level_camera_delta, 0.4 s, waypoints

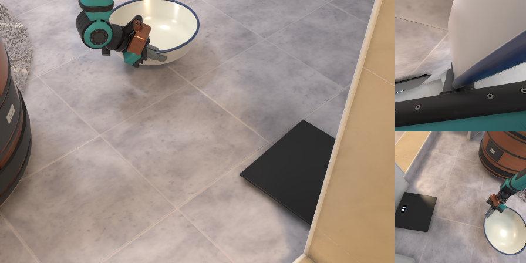R -93 977 1226, 74 62 27, -14 -25 96, 3. Camera 1096, 1 72 69, 100 -1 0

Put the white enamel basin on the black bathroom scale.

R595475381504518500497
